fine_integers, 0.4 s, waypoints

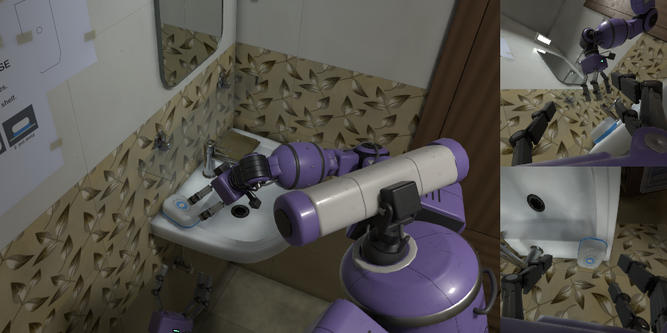R 568 -331 974, 58 -17 -80, 27 96 -1, 108. L 520 -94 927, 12 -78 62, -73 -49 -47, 104. Camera 83 570 1960, 29 -71 -64, -91 -42 5
56807,-33141,97441,3401,24723,-1221,10816,52039,-9415,92709,5831,-9754,21732,10359

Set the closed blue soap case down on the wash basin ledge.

done
